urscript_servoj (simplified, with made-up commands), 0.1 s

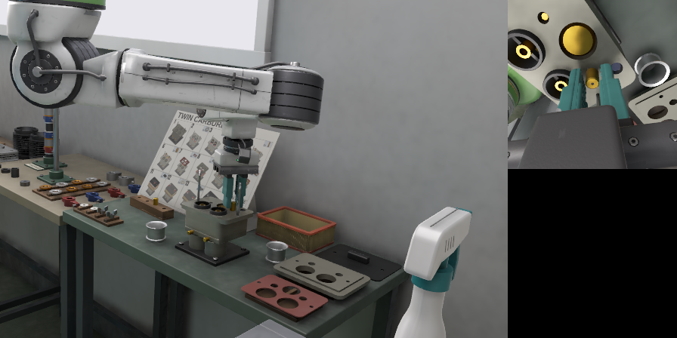R joints 55 89 -103 127 81 -80 9, 766 -3 932, 0 0 -100, 90 -45 0, 19. Torso joints 433. Base. Camera -104 -782 1306, 75 62 -24, 65 -75 8
servoj([0.9564, 1.5554, -1.8031, 2.2138, 1.4168, -1.3928, 0.1638])
rq_move(204)
set_torso([0.433])
set_base([0.000, 0.000, 0.0000])

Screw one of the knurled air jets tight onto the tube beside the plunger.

servoj([0.9517, 1.5875, -1.8213, 2.2164, 1.4319, -1.3593, -0.3291])
set_base([0.000, 0.000, 0.0001])
